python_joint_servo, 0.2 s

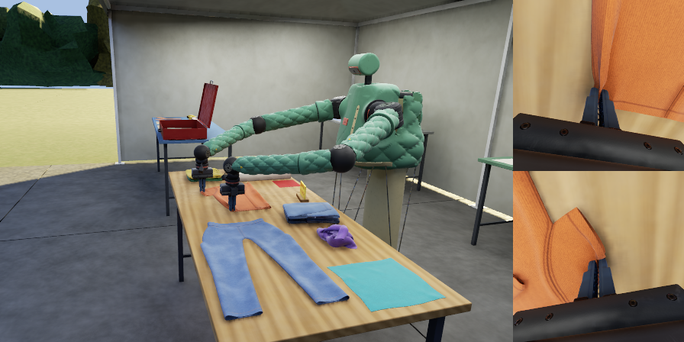R joints 78 18 -92 57 -97 78 -50, 993 -81 14, 0 1 -100, 100 0 0, 4. L joints 73 37 -86 79 77 -81 -48, 902 235 14, 0 0 -100, -100 0 0, 4. Torso joints 678. Base. Camera 1311 1872 644, -30 -92 -25, -95 30 3
right.servo_j([1.354, 0.309, -1.599, 0.995, -1.698, 1.365, -0.873])
right.gripper.move(0.004)
left.servo_j([1.270, 0.648, -1.497, 1.382, 1.351, -1.411, -0.831])
left.gripper.move(0.004)
torso.move(0.678)
base.move(0.000, 0.000, 0.000)

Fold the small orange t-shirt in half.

right.servo_j([1.365, 0.326, -1.604, 1.039, -1.711, 1.364, -0.842])
right.gripper.move(0.006)
left.servo_j([1.271, 0.657, -1.499, 1.401, 1.335, -1.402, -0.817])
left.gripper.move(0.006)
